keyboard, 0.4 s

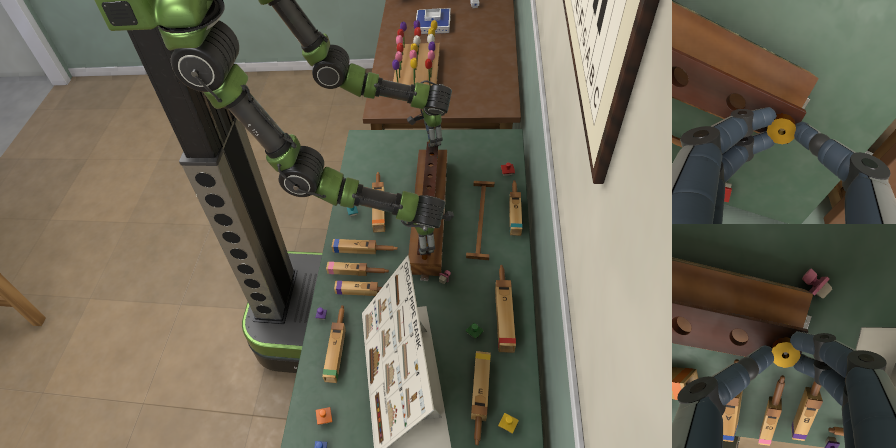R 66 1356 1044, -1 100 -1, 16 -1 -99, 14, tips 0 -17 144, 12 14 145, -12 15 146. L 139 1356 1495, 0 100 -1, -20 1 98, 14, tips 0 16 144, 12 -16 146, -12 -15 145. Base. Camera 1481, -11 76 64, 99 14 0

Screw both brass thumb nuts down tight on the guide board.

R> d1 f1 e47 x14 index 0 2 1 L> d1 e47 x14 thumb 0 -1 0 index 0 1 -1 middle 0 2 -1
